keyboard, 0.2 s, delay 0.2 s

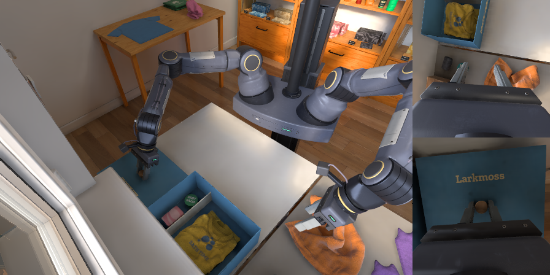R -293 770 553, -28 92 -28, -70 0 72, 32. L 221 613 286, -47 88 11, 62 24 75, 60. Base. Camera 814, -4 72 69, 100 6 0

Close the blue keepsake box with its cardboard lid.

R> x32
